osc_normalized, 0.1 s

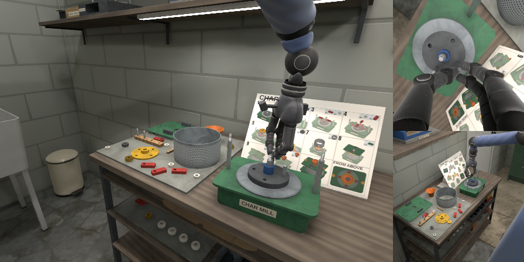R 928 -464 148, 1 11 -99, 65 76 9, 0, tips 0 -10 176, 15 12 178, -15 5 175. Base. Camera 351 -758 433, 61 71 -35, 76 -65 1

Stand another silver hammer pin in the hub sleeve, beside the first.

[0.001, 0.001, -0.006, 0.000, 0.000, 0.000, 1.00, 0.000, 0.000, 0.000, 0.000, 0.000, 0.000, 0.000, 0.000, 0.000, 0.000, 0.000, 0.000]
